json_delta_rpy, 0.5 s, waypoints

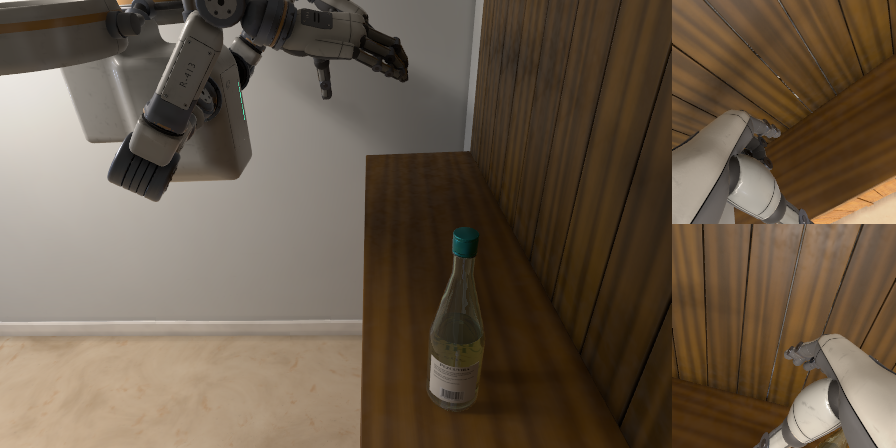R 411 -358 457, 34 45 -83, 94 -11 32, 96, tips 15 -12 123, 21 106 124, 4 106 125, -13 107 122, -28 104 102. L 381 -46 433, 0 0 -100, -100 0 0, 72, tips 15 12 123, 15 -106 124, 6 -44 74, -10 -40 66, -21 -39 60. Camera 427 -1026 599, -9 86 -50, 100 7 -7

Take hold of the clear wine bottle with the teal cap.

{"right": {"position": {"x": 56.2, "y": -132.7, "z": -95.1}, "rotation": {"roll": 29.9, "pitch": -1.8, "yaw": -24.6}, "index": {"index_x": 0.0, "index_y": -0.1, "index_z": 0.0}, "ring": {"ring_x": 0.0, "ring_y": -0.1, "ring_z": 0.0}}, "left": {"position": {"x": 0.0, "y": -0.2, "z": -0.5}, "thumb": {"thumb_x": -0.1, "thumb_y": -0.4, "thumb_z": 0.1}, "index": {"index_x": 0.2, "index_y": -0.1, "index_z": 0.4}, "middle": {"middle_x": 0.0, "middle_y": 0.0, "middle_z": -0.1}, "ring": {"ring_x": 0.0, "ring_y": 0.0, "ring_z": -0.2}, "little": {"little_x": 0.2, "little_y": 0.0, "little_z": 0.0}}}
